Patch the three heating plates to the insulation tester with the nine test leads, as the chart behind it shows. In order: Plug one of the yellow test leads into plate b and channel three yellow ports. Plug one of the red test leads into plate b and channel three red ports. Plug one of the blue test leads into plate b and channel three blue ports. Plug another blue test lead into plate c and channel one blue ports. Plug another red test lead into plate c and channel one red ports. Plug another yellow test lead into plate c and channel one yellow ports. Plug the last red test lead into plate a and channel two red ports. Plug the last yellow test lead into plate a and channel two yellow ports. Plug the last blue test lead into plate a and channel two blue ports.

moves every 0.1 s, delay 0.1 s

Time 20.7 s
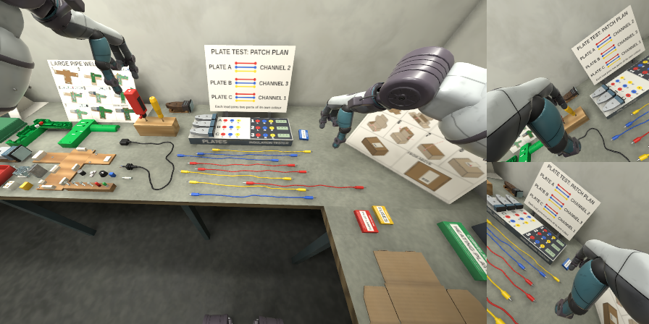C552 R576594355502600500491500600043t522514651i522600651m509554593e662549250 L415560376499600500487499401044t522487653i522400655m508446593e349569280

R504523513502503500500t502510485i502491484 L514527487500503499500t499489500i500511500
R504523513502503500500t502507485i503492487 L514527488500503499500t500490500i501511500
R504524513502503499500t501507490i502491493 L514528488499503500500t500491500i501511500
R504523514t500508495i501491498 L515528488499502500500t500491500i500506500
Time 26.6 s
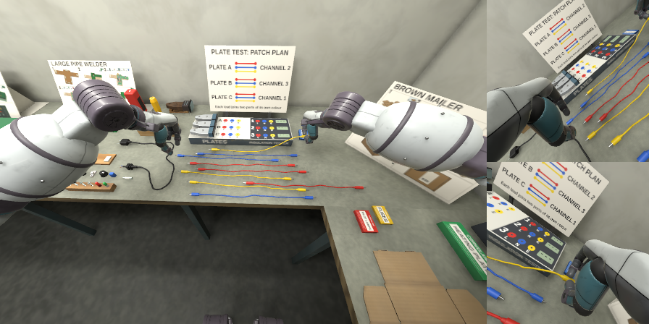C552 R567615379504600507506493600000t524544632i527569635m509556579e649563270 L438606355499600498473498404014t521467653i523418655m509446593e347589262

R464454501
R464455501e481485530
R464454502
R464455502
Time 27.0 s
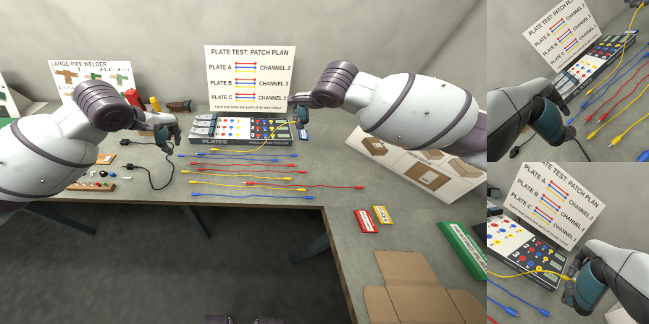C552 R553596380504600507506493600000t524544632i527569635m509556579e642558282 L438606355498600498473498404014t521467653i523418655m509446593e347589262

R464455502
R464455501
R464454501500500499500e473479530
R464454501e472476529
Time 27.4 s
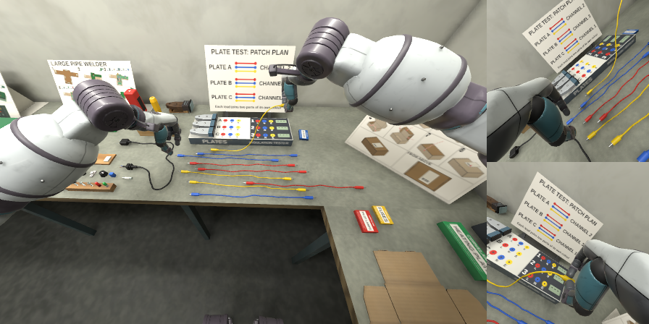C552 R538578380504600507506493600000t524544632i527569635m509556579e632552294 L438606355498600498473498404014t521467653i523418655m509446593e347589262

R464455502e470476528
R464455501e469477527
R464455502e467475526
R464455501e467475524
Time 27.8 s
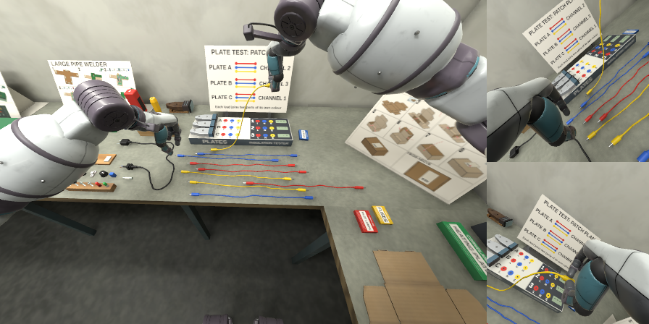C552 R524560381504600506505493600000t524544632i527569635m509556579e620542305 L438606355498600498473498404014t521467653i523418655m509446593e347589262

R464454502e466474522
R464455500e463472521
R463456498e462470519
R461459493e464470516
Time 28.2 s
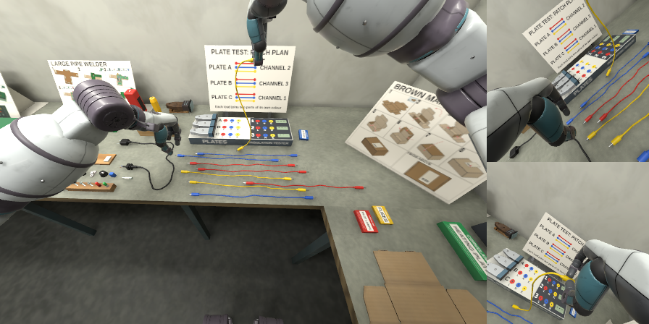C552 R507540381504600506506494600000t524544632i527569635m509556579e606531314 L438606355498600498473498404014t521467653i523418655m509446593e347589262

R459466484501500500500e470461510
R458474474e476453505
R460484464e482447498
R463494459e484456497
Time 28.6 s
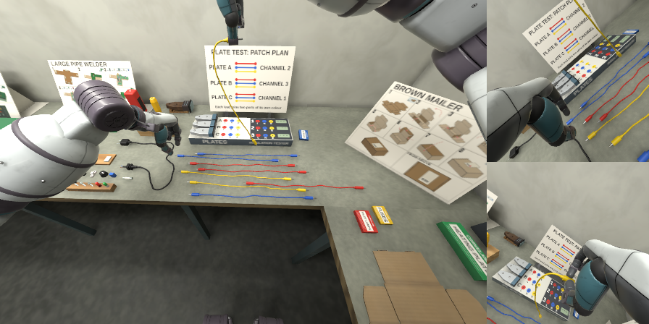C552 R490531371505600507505493600000t524544632i527569635m509556579e596513317 L438606355499600498473498404014t521467653i523418655m509446593e347589262

R469504457e486464496
R478513460e491474496
R501527473e509495495
R524535488e528514493 L501501503
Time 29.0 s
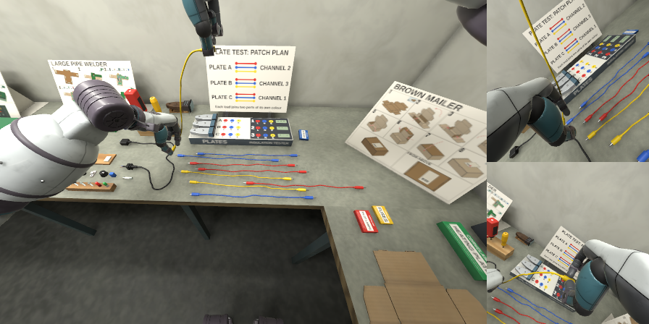C552 R483536358505600508505492600000t524544632i527569635m509556579e593503315 L438606355499600498473498404014t521467653i523418655m509446593e347589262

R541534501 L503506514
R546525506 L506511525
R545517508 L513521524
R543513508499501500500e540513481 L521529515
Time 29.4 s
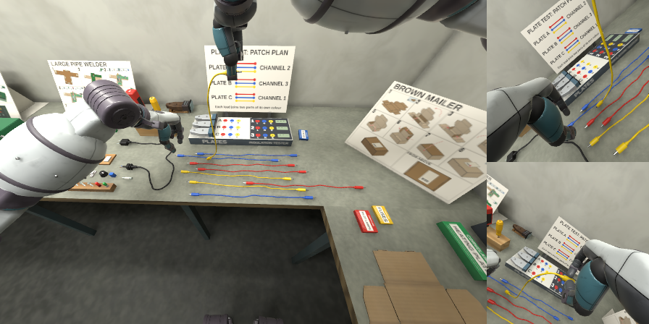C552 R502547359504600507505492600000t524544632i527569635m509556579e609512309 L441612362499600498473498404014t521467653i523418655m509446593e351593266

R539508507e536510481 L526533505
R536507505e531509482 L527533500
R531505504e528507483 L524528498
R527505503 L520523498
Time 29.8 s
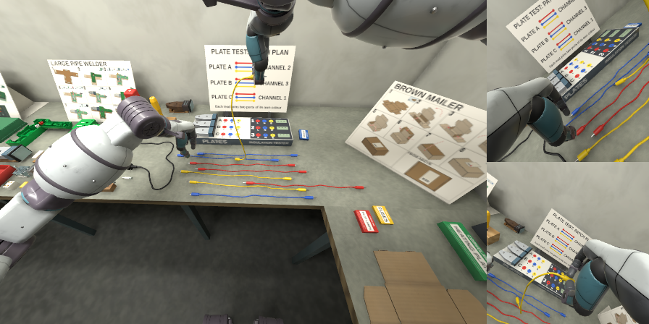C552 R514550360504600507506493600000t524544632i527569635m509556579e622515302 L451623363499600498473498404014t521467653i523418655m509446593e359602269

R516502502 L511513500
R506501501 L504506500
L500500500500500500500
hold
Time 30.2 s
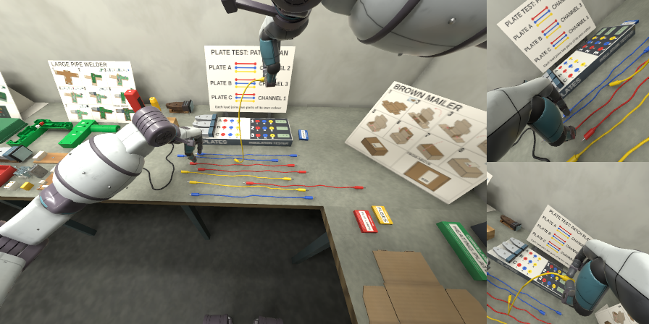C552 R519551361504600507506493600000t524544632i527569635m509556579e625517299 L454626363499600498473498404014t521467653i523418655m509446593e361604269

hold
hold
hold
hold
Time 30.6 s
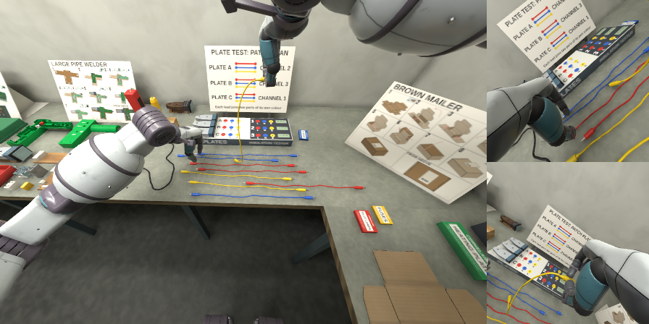C552 R519551361504600507506493600000t524544632i527569635m509556579e625517299 L454626363499600498473498404014t521467653i523418655m509446593e361604269

R508500505 L513501505
R517501511 L527501510
R524502516 L541501515
R525502516 L546501517
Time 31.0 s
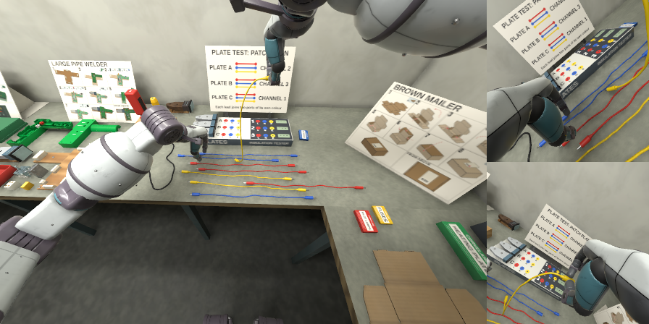C552 R524551364505600507506493600000t524544632i527569635m509556579e629518297 L463627366499600498473498404014t521467653i523418655m509446593e369608275

R524501516 L547501517
R522501515e514503488 L544501516
R520501514e512502489 L536500513e530506524
R518500511 L528501509
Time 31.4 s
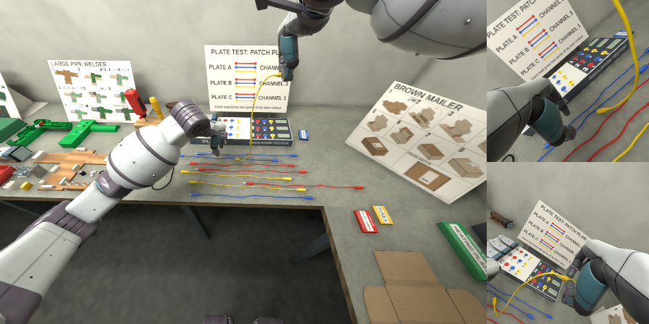C552 R533551370505600507506493600000t524544632i527569635m509556579e633519292 L480627371498600497473497404014t521467653i523418655m509446593e384612287

R511499507t503511496i503488493 L515499506
hold
hold
hold
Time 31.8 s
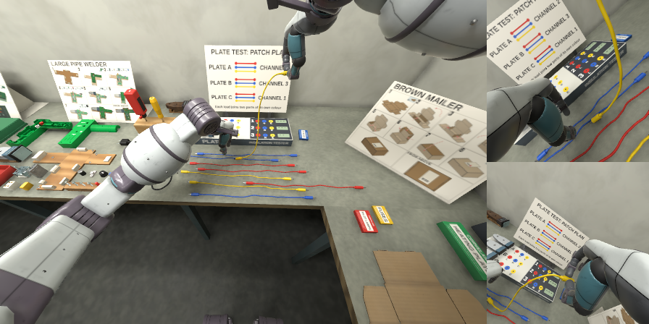C552 R536551372505600507506493600000t524545632i531568635m509556579e635520291 L484627373498600498473498404014t521467653i523418655m509446593e388612289

hold
R501500500
L501500500
hold
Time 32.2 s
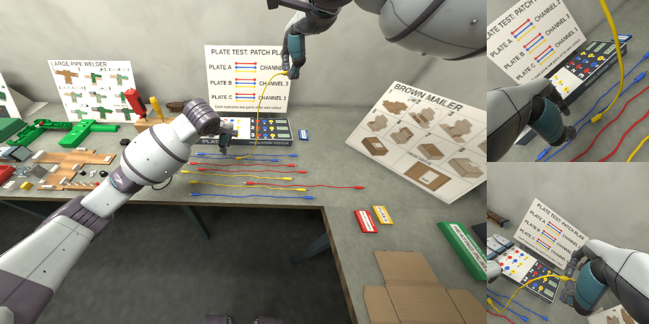C552 R536551372505600507506493600000t524545632i531568635m509556579e635520291 L484627373499600498473498404014t521467653i523418655m509446593e387613289

hold
R500498500 L509505495503504502500
R500497500 L519510490505508504500
R500496500 L526515485507509505500
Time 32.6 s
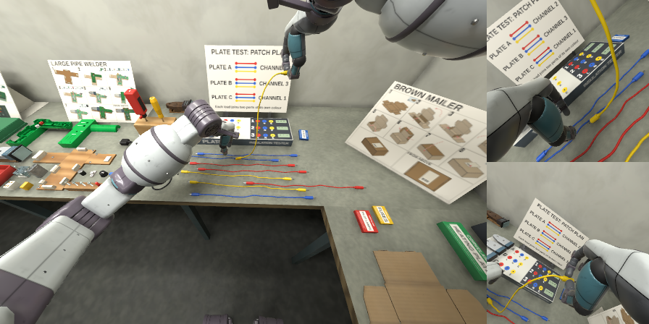C552 R536550372505600507506493600000t524545632i531568635m509556579e635520291 L489629370495600503466501406014t521467653i523418655m509446593e389614288

R500496500 L526514486507509505500
R500496500 L523514488505506503500
R500497500 L518512492
Rt504511495i499488492 L510508496
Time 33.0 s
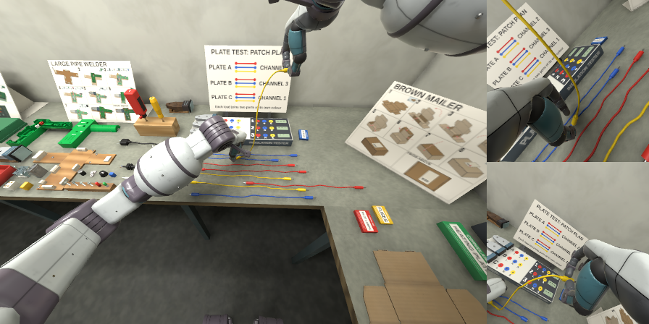C552 R536549372505600507506493600000t524545632i531568635m509556579e635519291 L496634366492599509460505408014t521467653i523418655m509446593e392617287

R500500500 L504503499
hold
hold
hold
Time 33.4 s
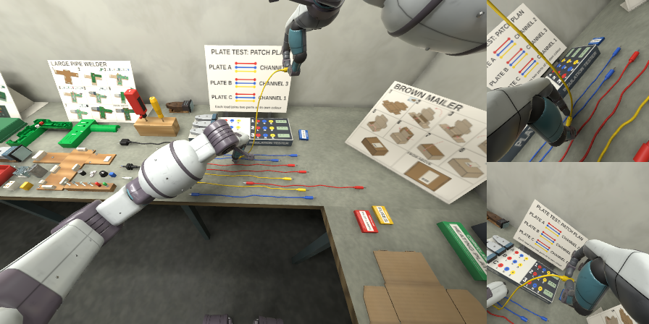C552 R536549372505600507506493600000t524545632i531568635m509556579e635519291 L497635366492599509460505408014t521467653i523418655m509446593e393618287

hold
hold
hold
hold
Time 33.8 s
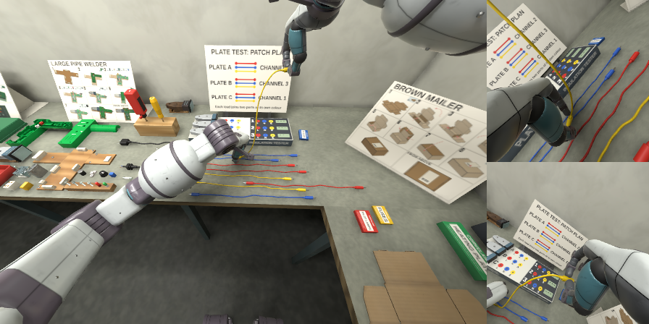C552 R536549372505600507506493600000t524545632i531568635m509556579e635519291 L497635366492599509460505408014t521467653i523418655m509446593e393618287

Rt505511495
Lt500498500i500502500
L500502501t500495500i500505500
L501503501
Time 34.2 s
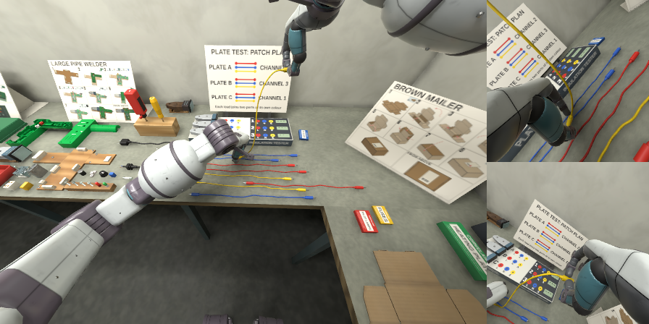C552 R536549372505600507506493600000t526544632i531568635m509556579e635519291 L497635366492599509460505408012t521465653i523420655m509446593e393618287

L501503501t500496500i501505500
Lt500496500i501505500
Li501505500
Lt500496500i501505500
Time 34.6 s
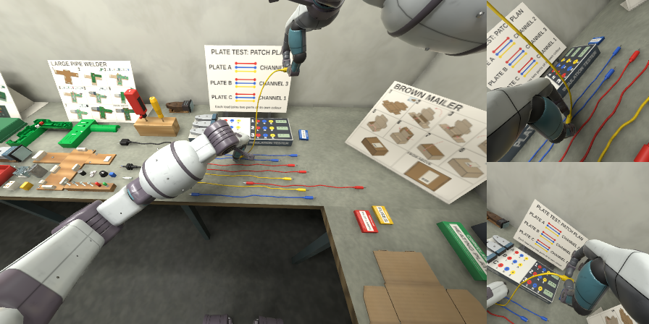C552 R536549372505600507506493600000t526544632i531568635m509556579e635519291 L498636366492599509460505408002t522459653i524427655m509446593e393618287

Lt500496500i500505500
Lt500496500i500505500
Lt500498499i500503499
Lt501491497i502509496m500500497
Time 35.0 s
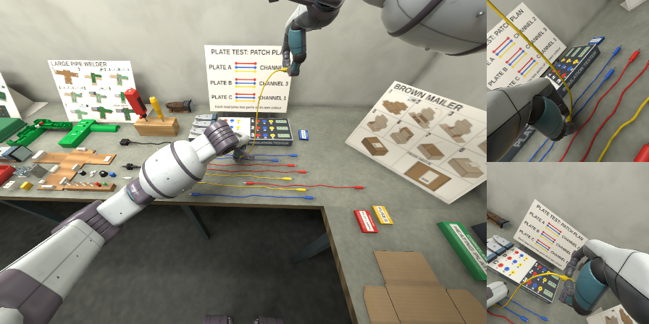C552 R536549372505600507506493600000t526544632i531568635m509556579e635519291 L498636366492599509460505408000t521458653i524430655m509446593e393618287

Lt502485495i503514494m500501496
Lt502484495i503515495m500500496
Li502514495m500500496
Lm500500496
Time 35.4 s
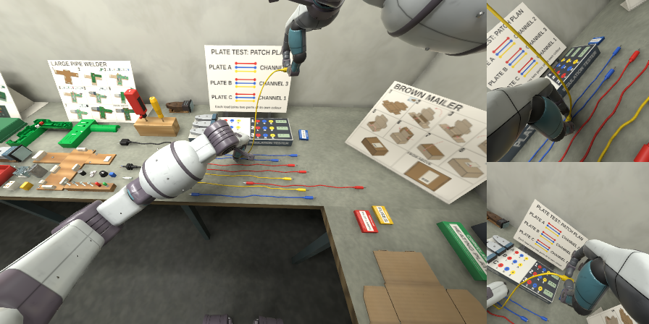C552 R536549372505600507506493600000t526544632i531568635m509556579e635519291 L498636366492599509460505408000t521456653i525431655m509446588e393618287

Lm500500496
Lm500500496
hold
Lm500500496
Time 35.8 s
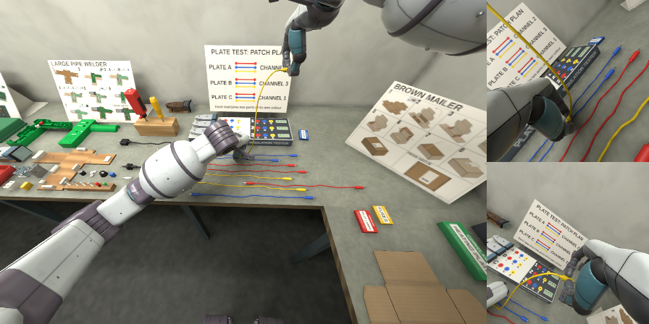C552 R536549372505600507506493600000t526544632i531568635m509556579e635519291 L498636366492599509460505408000t521457653i525431654m509446583e393618287

hold
Rt505511495
R500507499 L500494500m500499498
R499523495 L500483500
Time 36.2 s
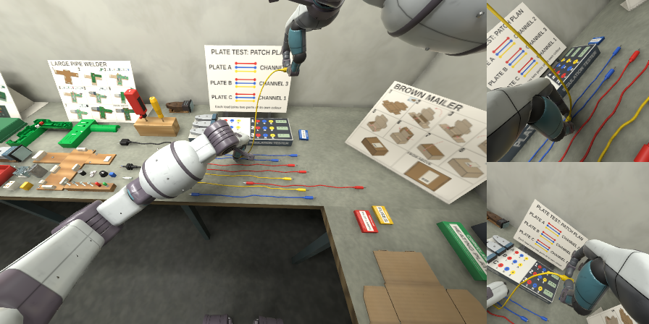C552 R536551372505600507506493600000t527544632i531568635m509556579e635520291 L497634366492599509460505408000t521457653i525431654m509445579e393618287

R498540492e506517497 L499472500e499489511
R498551490e507521496 L497466500499500499500e497487512
R498555489e507524496 L492465499498499496500e493488508
R498558488e506528497 L485468498496498492500
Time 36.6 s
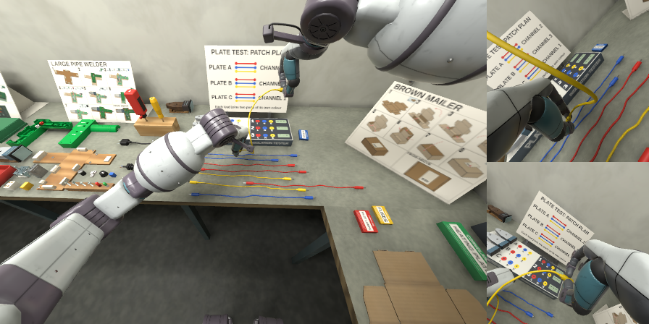C552 R535571368505600507506493600000t527544632i531568635m509556579e637528290 L495621366496600508461505408000t521457653i525431654m509445579e392613291

R497558488e505526497 L478471497495496489500
R497557489e505526497 L474475497494495488500
R497557488e504527497 L473478496494495487500
R498558489e502528498 L472480495494496486500
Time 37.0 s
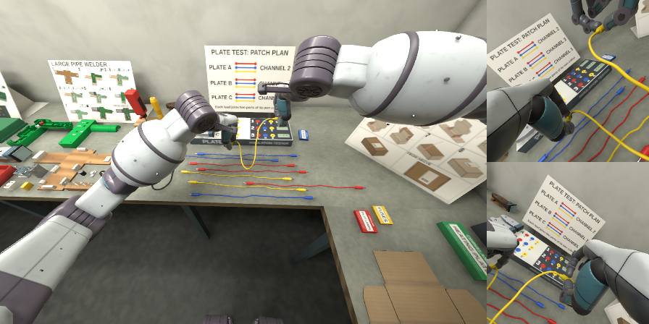C552 R534594363505600507506493600000t527544632i531568635m509556579e638538289 L486611364513599500468504405000t521457653i525431654m509445579e384612287

R498557489e500528498 L472478496494496486500
R498558488e501529497 L472480496493495486500
R498558488e499530497 L472480496493495487500
R498557489e498530497 L472481495493495487500
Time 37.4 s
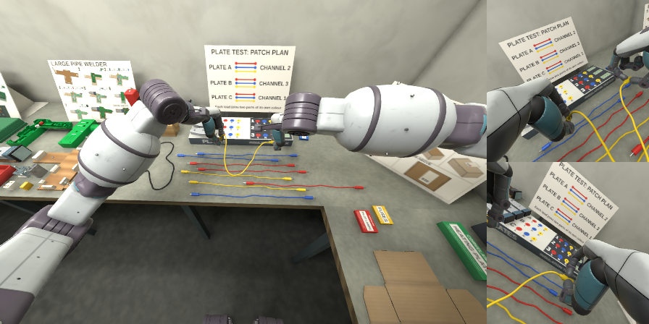C552 R533615359505600507506493600000t527544632i531568635m509556579e638550289 L477604363529595493474501404000t521457653i525431654m509445579e375611280

R498556490e497527498 L473480495494496487500t504484495
R498553490500500501500 L474482496494496487500
R498546493 L477484497495496488500
R499537496 L482487497496497491500
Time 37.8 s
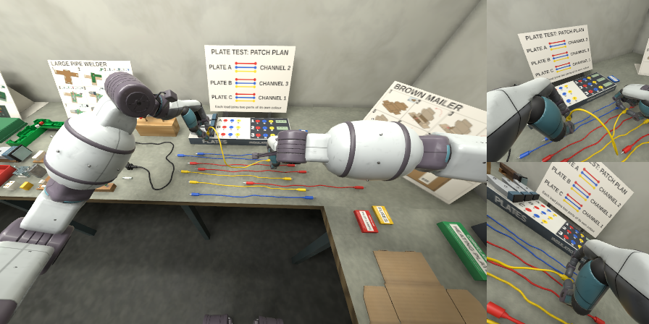C552 R533636356504600507506493600000t527544632i531568634m509556579e637561287 L467596361546588488479497402000t521456653i525431654m509445579e369610273

R499525499e497511500 L488492498497498494500
R500512500 L494496499498499497500
Rt499513494i499488494
L500500500
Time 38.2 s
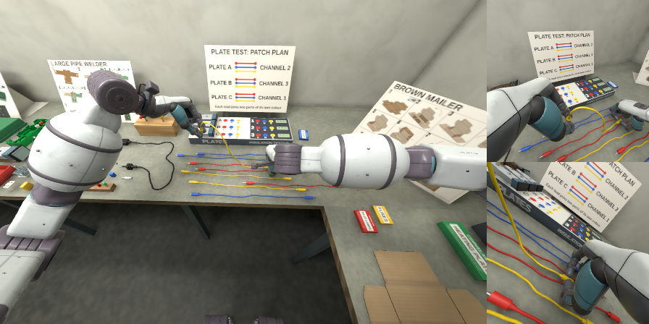C552 R532642356504600507506493600000t527544632i531568635m509556579e636564288 L464593361551585486481495402000t521456653i525431654m509445579e367610270

hold
hold
hold
hold
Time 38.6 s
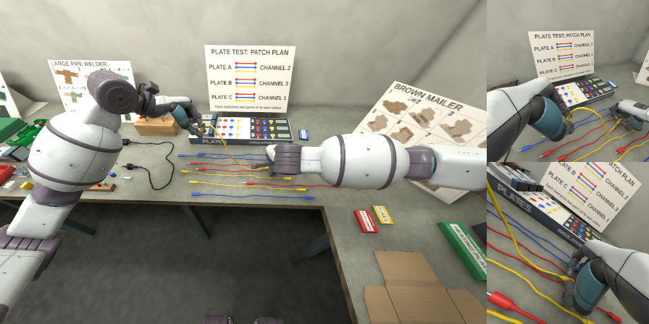C552 R532642356504600507506493600000t524545632i531568635m509556579e636564288 L464593361551585486481495402000t521456653i525431654m509445579e367610271

Rt501507497i498494496m500499504
Rt500498500i497503499m500500507
Rt500493501i497510500m500498510
Rt500492502i498511501m500499510
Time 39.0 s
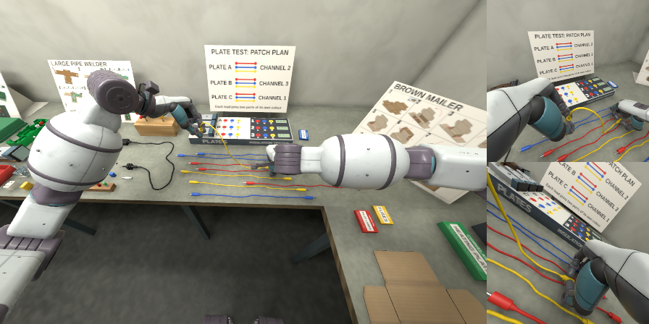C552 R532642356504600507506493600000t524543632i528573635m509554586e636564288 L464593361551585486481495402000t521456653i525431654m509445579e367610270

Rt499492502i497509501
Rt500492502i499503500
hold
R503497499t499493503i500499500
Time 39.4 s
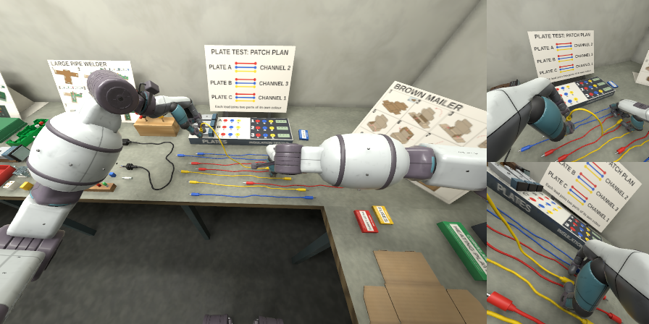C552 R532642356504600507506493600009t524538632i526580635m509554593e636564288 L464593361551585486481495402000t521456653i525431654m509445579e367610270

R512485499i500499500
R520474499
R522469499t500501500
R518473499t500504499e515480488
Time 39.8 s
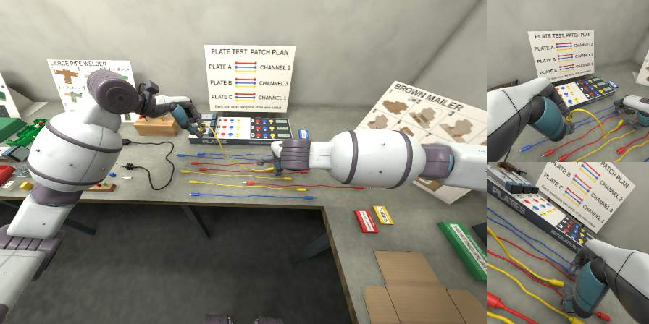C552 R538634355504600507506493600013t523533635i526580635m509554593e641559283 L464593361551585486481495402000t521456653i525431654m509445579e367610270

R510485500t501504499e508487494
hold
R500501500
hold
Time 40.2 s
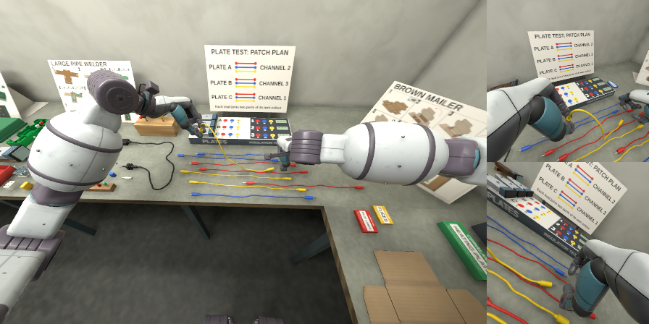C552 R541630355504600507506493600010t524536634i526580635m509554593e643556281 L464593360551585486481495402000t521456653i525431654m509445579e367610270

hold
hold
Ri500500501
Rt500496505i498507509
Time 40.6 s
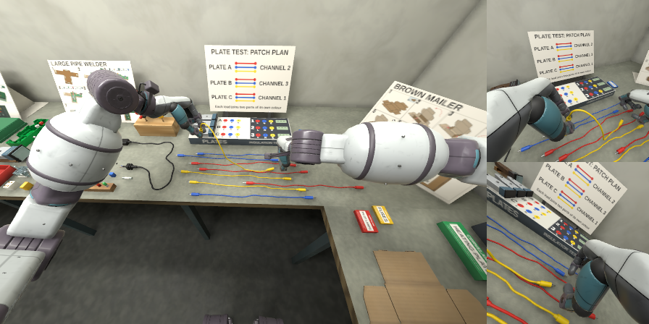C552 R541630355504600507506493600010t524537634i526580636m509554593e643556281 L464593361551585486481495402000t521456653i525431654m509445579e367610271

Rt500481517i496524518
Rt501461519i496540516
Rt501458511i499535507
Rt498471501i500523498
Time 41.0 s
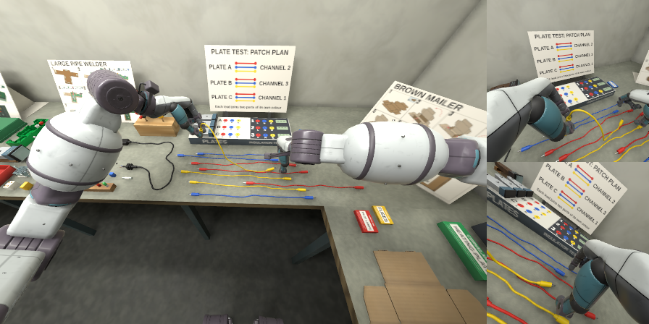C552 R541630355504600507506493600067t525500654i521620655m509554593e643556281 L464593361551585486481495402000t521456653i525431654m509445579e367610270

Rt496487498i500509498
Rt497495499
hold
Lt505484495i502513495
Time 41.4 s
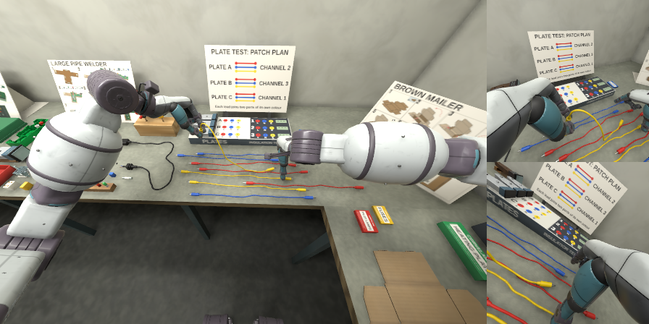C552 R541630355504600507506493600085t522486652i522629653m509554593e643556281 L464593361551585486481495402000t522456653i525431654m509445579e367610270

Rt500502501i500498501 L501499500
R501499501499499500500t500506502i500495502 L504496501
R502499501499498500500t500508501i500492502 L508493501
R502499502499498500500t500510501i500490501 L510490501
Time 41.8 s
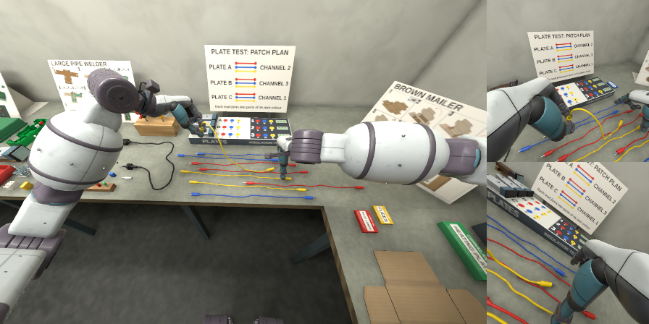C552 R541630355504600506505494600076t522492653i522624655m509554593e644555281 L466592361551585486481495402000t523456653i525431654m509445579e368609272

R503499501499498500500t500510500i500490500 L512488501
R503498502499497500500t500510500i500490500 L513486502
R503498502499497501500t500510500i500491500 L514485502
R503498502499497501500t500510500i500490500 L515485502
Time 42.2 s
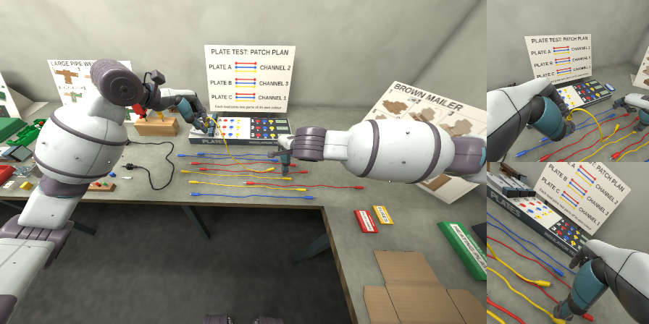C552 R543629356503600505501495600054t522506654i522608655m509554593e645554279 L471586361551585486481495402000t523456653i525431654m509445579e371608278

R503498502498497501500t500510500i500490500 L515485501
R504498502498497500500t500509500i500489500 L515485501
R504498503498497500500t500509500i500489500 L515484502
R504498502499496500500t499509500i500489500 L515484502
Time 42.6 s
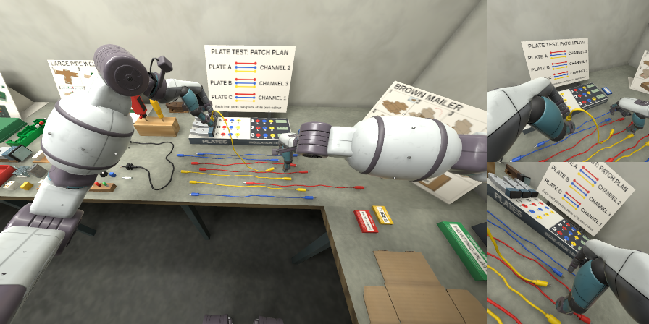C552 R544628356503600503497497600038t522517654i522596655m509554593e646553278 L477581362551585486481495402000t523456653i525431654m509445579e376606285

R504498502499496501500t500509500i501490500 L515485502
R504498502498497501500t500509500 L515484502
R503498502498497501500t500510500i501494500 L515484502
R503498502499497500500t500502499i500495499 L515484502
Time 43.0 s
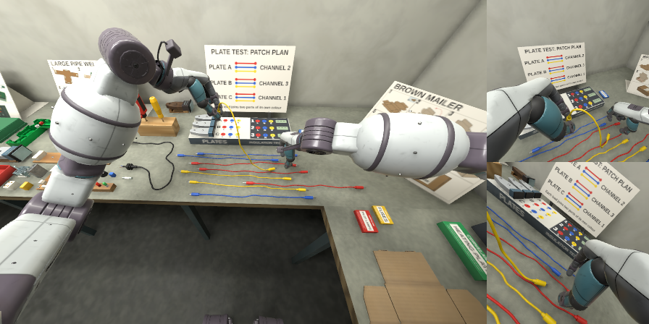C552 R545627357502600501492500600021t521528654i523586655m509554593e647552276 L483574362551585486481495402000t523456653i525431654m509445579e381604292

R503498502499497500500t500500499i500499500 L515485502
R503498502499498500500t500502500i500499500 L515485501t503484495
R503499502499498501500t500504500 L514486501
R502499501499498501500t500504500 L513487501
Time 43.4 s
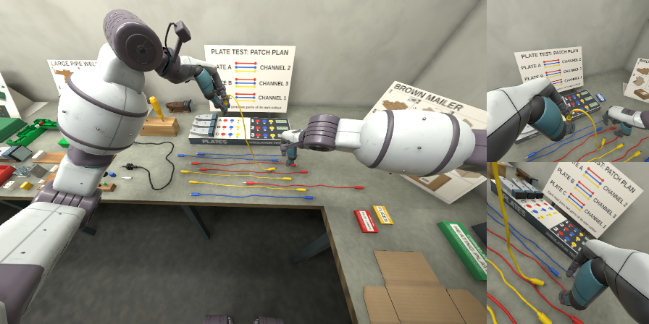C552 R547627358502600499488501599017t522531653i523583655m509554593e648551275 L489568363551585486480495402000t523456653i525430654m509445579e386601298

R502499501499498500500t500506499i501493499m500501499 L511488501
R502499501499498500500t500499500i499500500m500501500 L509489501
R502499501499498500500t500499500i500502500 L508491501
Rt500499501i500503501 L508493501
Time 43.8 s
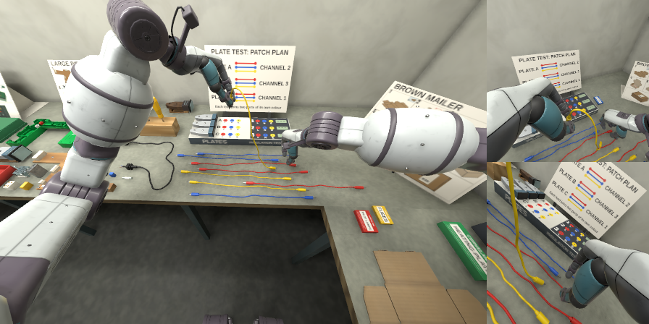C552 R547626358502600498486502599015t522533653i523582655m509555592e649550275 L493564363551585486480495402000t523456653i525430654m509445579e389598302

R501499501500499500500 L506494501
Rt500501500
hold
hold
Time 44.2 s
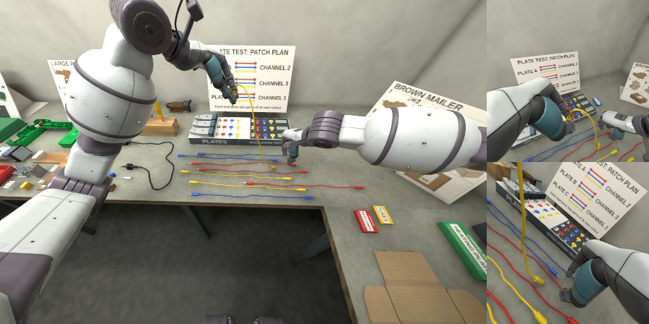C552 R548626358502600498485502599015t522533653i523583655m509555592e649550275 L494562363551585486480495402000t523456653i525430654m509445579e391597304

L500500500
hold
Lt502485495
hold
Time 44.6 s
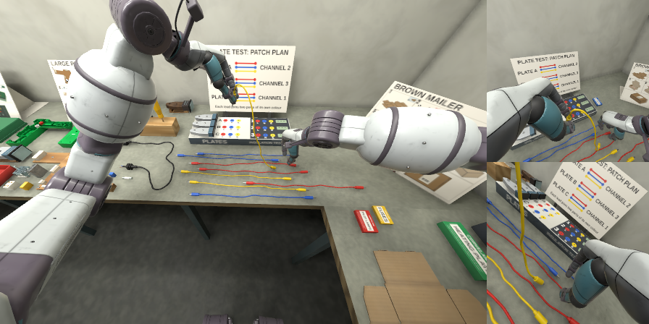C552 R548626358502600498485502599015t522534653i523583655m509555592e649550274 L494562363551585486480495402000t523456653i525430654m509445579e391597304

hold
hold
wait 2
R494503497502496499500 L500499500
R488507494504492498500 L500498500
